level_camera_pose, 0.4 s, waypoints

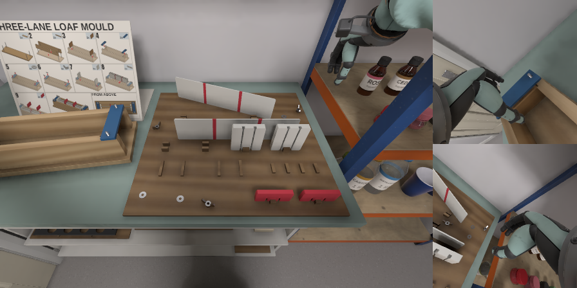R 274 236 411, 0 100 0, 18 0 98, 36, tips 12 15 104, 18 64 105, 3 64 105. L -698 338 337, -1 100 2, 100 1 9, 56, tips 13 7 104, 13 -87 105, 5 -37 62. Base. Head 0 40. Camera 468, 0 76 65, 100 0 0
R568559353500600500518500598036t500500500i500500500m500500500 L326585334499600502600501509056t500500500i500500500m500500500 B500500500 E500500

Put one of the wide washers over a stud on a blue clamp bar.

R568559352500600500518500598036 L347586329501600503593500463030t501480487i500517489m501500500
